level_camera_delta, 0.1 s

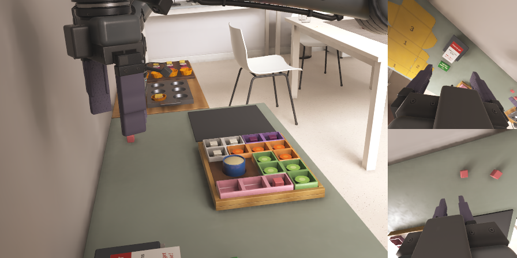R -180 419 1038, 0 100 0, -6 0 100, 31. L -113 180 463, -3 100 -6, -57 3 82, 94. Base. Camera 517, -3 41 91, 100 7 0

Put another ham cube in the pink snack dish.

R469505528500501500500 L500500500 B500500500
